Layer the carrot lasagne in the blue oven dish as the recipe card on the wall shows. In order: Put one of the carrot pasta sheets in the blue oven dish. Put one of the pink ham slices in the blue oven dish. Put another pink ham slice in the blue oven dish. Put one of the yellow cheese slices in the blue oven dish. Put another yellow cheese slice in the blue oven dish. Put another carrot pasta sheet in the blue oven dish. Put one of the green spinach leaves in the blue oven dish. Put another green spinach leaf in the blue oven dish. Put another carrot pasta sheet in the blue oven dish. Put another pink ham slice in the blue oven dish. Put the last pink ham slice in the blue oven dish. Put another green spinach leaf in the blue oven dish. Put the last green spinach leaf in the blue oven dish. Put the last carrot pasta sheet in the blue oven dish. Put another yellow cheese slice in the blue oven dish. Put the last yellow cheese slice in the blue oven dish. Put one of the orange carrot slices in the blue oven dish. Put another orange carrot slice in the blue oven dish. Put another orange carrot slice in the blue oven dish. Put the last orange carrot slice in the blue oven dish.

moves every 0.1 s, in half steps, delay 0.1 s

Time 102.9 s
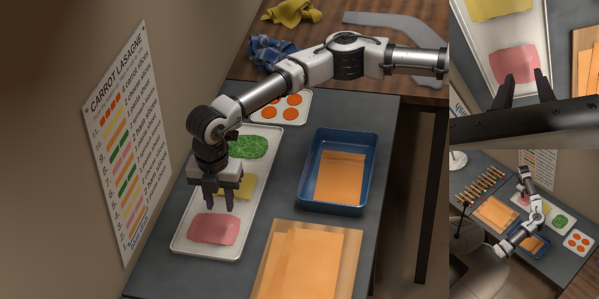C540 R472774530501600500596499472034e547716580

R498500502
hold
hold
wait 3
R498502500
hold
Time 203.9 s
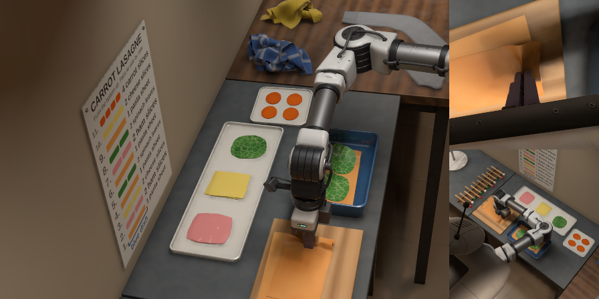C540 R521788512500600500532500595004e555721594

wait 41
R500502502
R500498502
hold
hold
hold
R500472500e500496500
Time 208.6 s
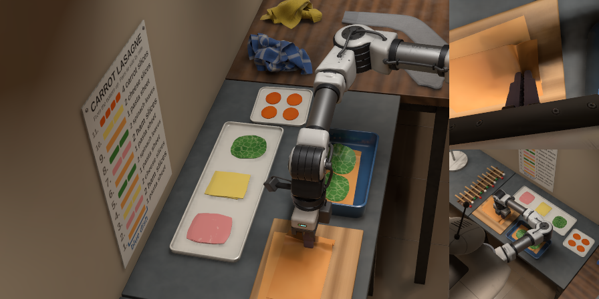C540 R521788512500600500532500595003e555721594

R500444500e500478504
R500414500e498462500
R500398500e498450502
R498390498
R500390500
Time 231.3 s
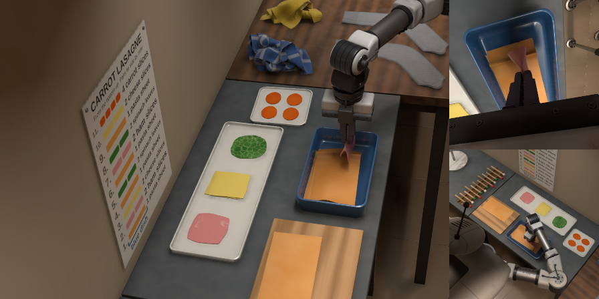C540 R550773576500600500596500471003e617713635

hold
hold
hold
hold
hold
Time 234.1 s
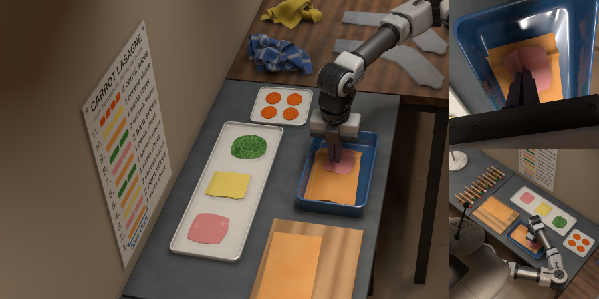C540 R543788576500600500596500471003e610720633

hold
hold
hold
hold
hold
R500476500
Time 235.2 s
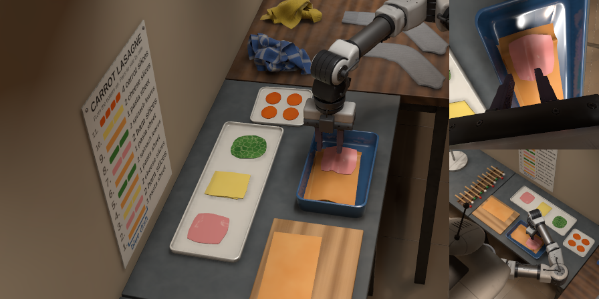C540 R538776574500600500596500471033e607716633

R407498445
R405500445
R403500445
R403500445
R403502443500502500503
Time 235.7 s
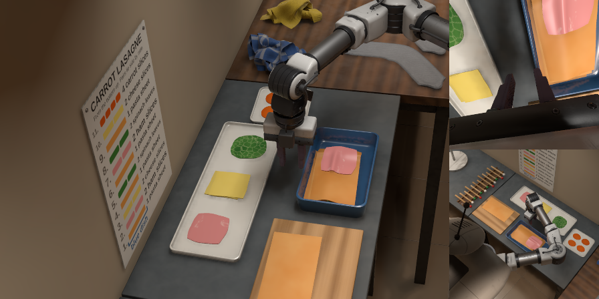C540 R511775559500600500595499470033e577715619

R403502445
R405502445
R405500445
R403500445500502502500
R403502445
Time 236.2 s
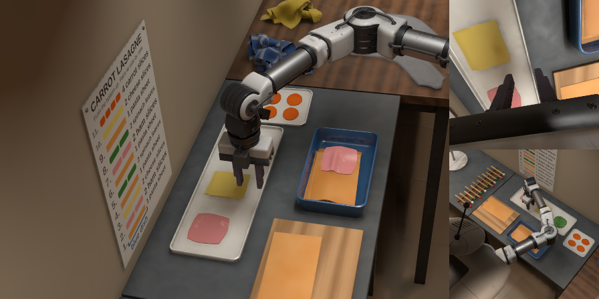C540 R488775547501600499595499469036e561715603

R403502445
R407502447
R418500453502500502500
R435502463
R461500480
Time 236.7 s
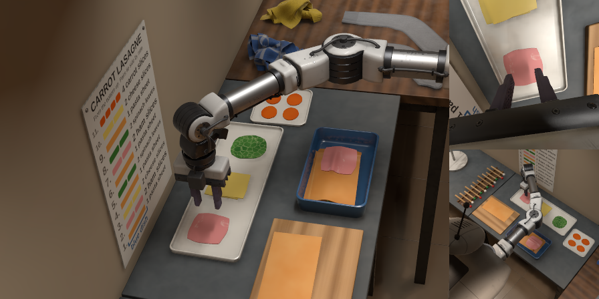C540 R465775534501600500595499468036e546715576

R485500496500502502500
hold
R500500502500500500500
hold
hold
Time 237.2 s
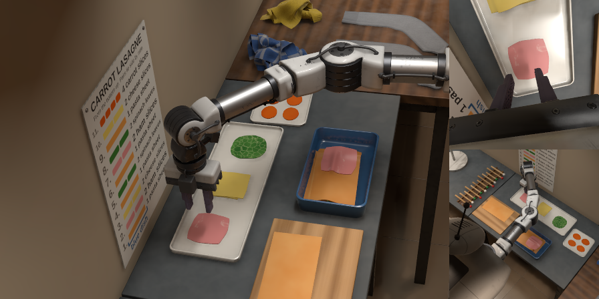C540 R462775532500600500595500468036e543715569

R500528500
R502554500500498500500
R502568500
R502564500500498500500
R502550500
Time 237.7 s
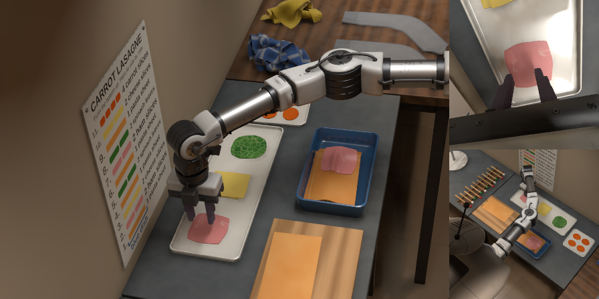C540 R462785532501600500595500469036e543719568

R502536500
R500518500
hold
hold
R500510500500500498497
R500510500500500498490
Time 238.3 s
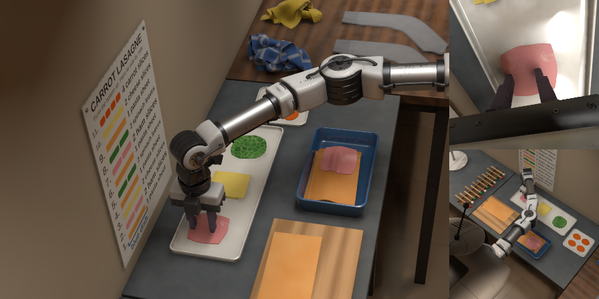C540 R462790532500600500595500469036e544723568

R500510500500500498490
R500510500500500500490
hold
R504508500500500498490
R504508500500500496490
R502508500500500498492
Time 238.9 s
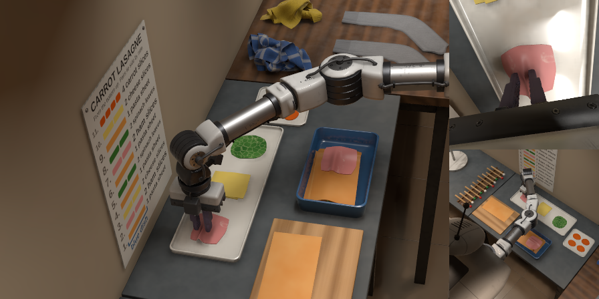C540 R462790532499600500595501469016e544723568

R502508500500500498492
R500510500500500500495
hold
R500508500
R500504500
R500500502
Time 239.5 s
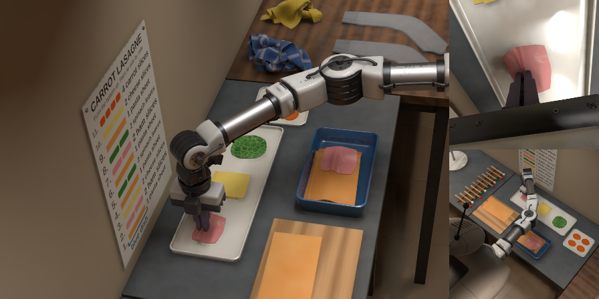C540 R462790532500600500595500469003e544723568

R500498502
hold
hold
hold
R506476497
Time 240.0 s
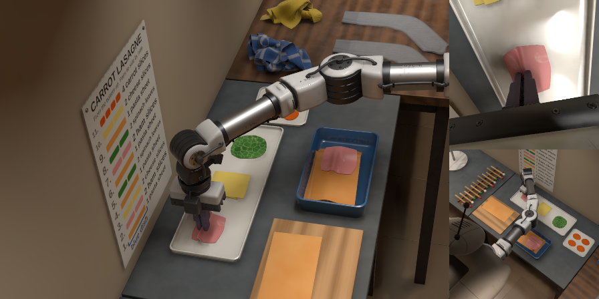C540 R462790532500600500595500469003e544723568

R512450497
R524422497
R540414499
R559424507
R579446517e532480583
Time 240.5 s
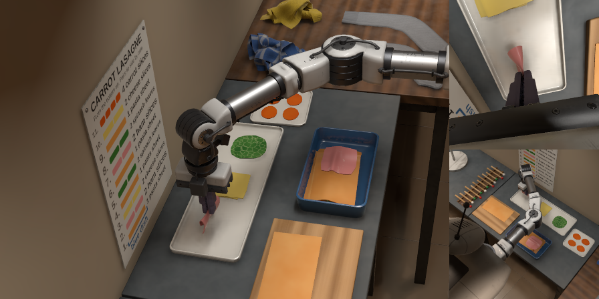C540 R469774532499600500595501469003e545715575

R592472525500498498500
R598488529
R602500530
R605498532
R605500532
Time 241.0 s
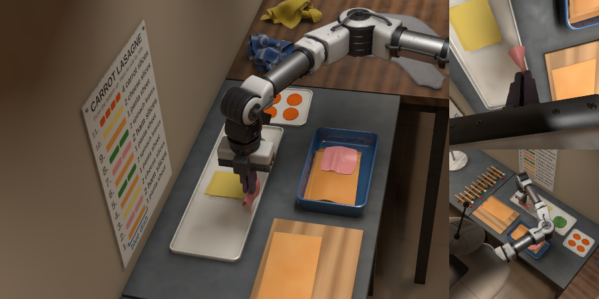C540 R493769538500600500595501470003e557712597

R603500532500500500500
R603500532
R603500532500498498500
R603500532
R602500530e571510556
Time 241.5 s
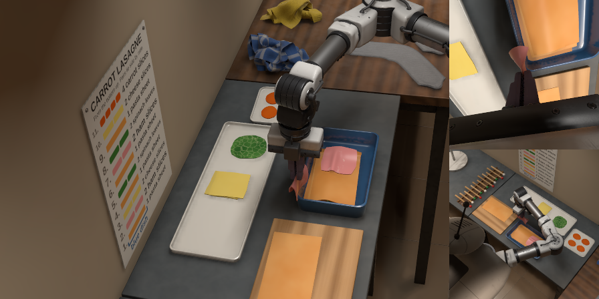C540 R520769546500600500596500471003e573712615

R596506529e568512548
R586514526500500500500
R565520518
R544520511
R521514506
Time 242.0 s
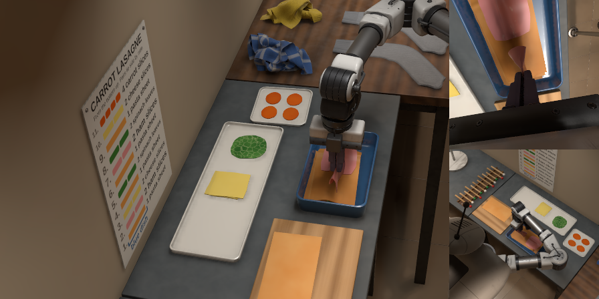C540 R541772552500600500596501471003e589714626

hold
R500502500
hold
hold
hold
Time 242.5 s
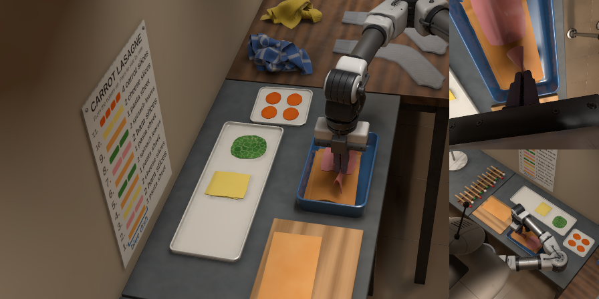C540 R543774552500600500596500471003e591715627

hold
hold
R496512500
R488522501
R473526507
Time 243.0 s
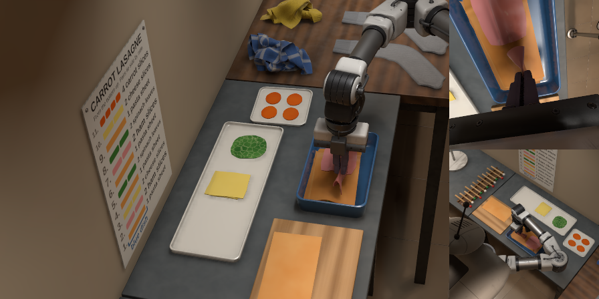C540 R543775552500600500596500471003e591715627

R459524511
R455524513
R463526510
R484526504
R504524498
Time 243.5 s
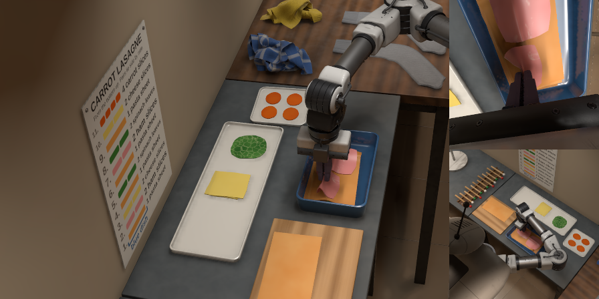C540 R533782555500600500596500471003e588718625

R518522496
R520520496
R512522497
R502524498500498498533
R498518500
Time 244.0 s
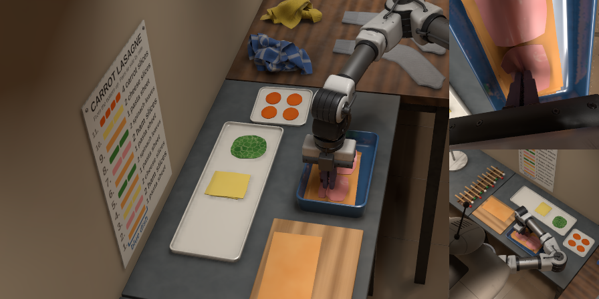C540 R536787554500600500596500471003e589721625

R500506500500500500500
hold
hold
hold
hold
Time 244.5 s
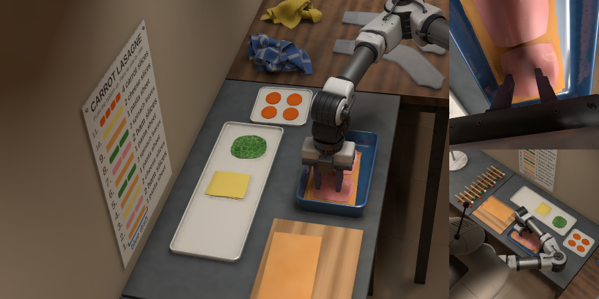C540 R536788554500600500596500471036e589721625

hold
R500476502e502496502
R496450502500500500540
R487436512500498500540
R477444523
R457464543
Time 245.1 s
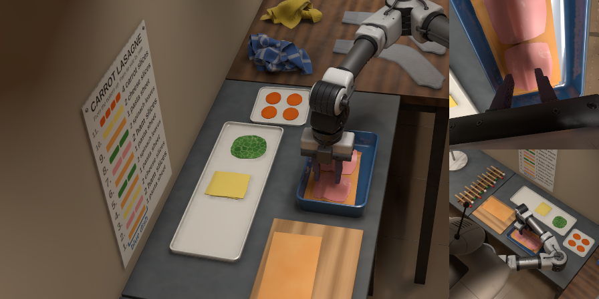C540 R535780555500600500596500472036e589718626

R439486560500498498500
R428496571
R424500573500496500500
R424500575
R424500575500496500500
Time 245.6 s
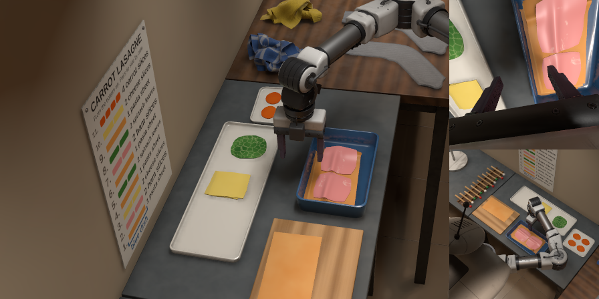C540 R520775570501600500596499473076e589715626

R424500573
R424500573500498500500
R424500573500498500500
R426500571500496500500
R435502562
